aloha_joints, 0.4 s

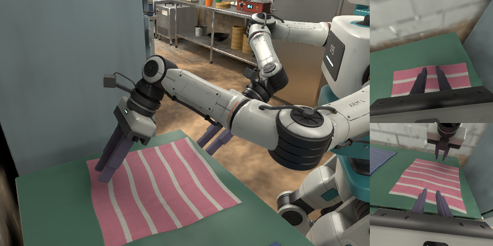R joints 97 -9 -102 96 -141 57 -96, 451 265 937, 58 58 -58, 71 -71 0, 30. L joints 84 48 -76 77 -127 84 -114, 657 427 938, 44 35 -82, 62 -78 0, 30. Torso joints 300. Camera 353 887 1353, 21 -85 -48, -97 -24 0
[1.473, 0.836, -1.326, 1.344, -2.225, 1.473, -1.997, 0.23, 1.690, -0.160, -1.783, 1.676, -2.467, 0.992, -1.684, 0.24, 0.300]

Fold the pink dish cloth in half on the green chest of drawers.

[1.458, 0.847, -1.328, 1.341, -2.231, 1.450, -1.999, 0.23, 1.676, -0.177, -1.792, 1.656, -2.482, 0.987, -1.678, 0.24, 0.300]
